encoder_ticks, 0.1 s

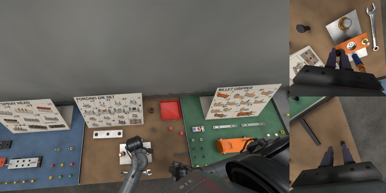R joints -17 38 -80 104 22 -62 11, 4 -127 60, 0 0 -100, -77 63 0, 30. L joints -10 5 -54 96 46 -84 37, 240 11 124, 0 -1 -100, -48 87 -1, 16. Torso joints 768. Base. Head -29 69. Camera 209 -27 995, 32 -17 -93, -48 -88 0
1858,2480,1141,3230,2303,1339,2173,30,1937,2106,1438,3138,2571,1096,2466,16,768,0,0,2048,1722,2829

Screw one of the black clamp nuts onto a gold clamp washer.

1879,2453,1091,3199,2334,1339,2135,30,1930,2117,1458,3154,2599,1094,2489,0,768,0,0,2048,1721,2829
